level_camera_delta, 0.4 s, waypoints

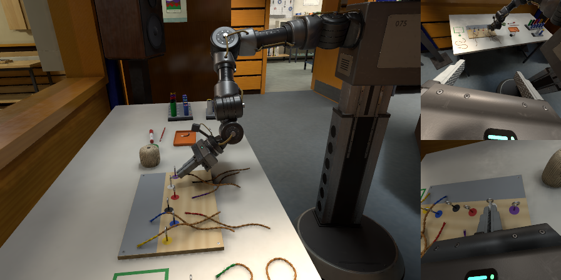R -105 446 723, -78 59 -21, -26 0 96, 3. L 711 35 509, -81 53 26, 34 7 94, 110. Camera 492, -1 42 91, 100 2 0

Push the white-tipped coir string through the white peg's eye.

R490500499500500500497
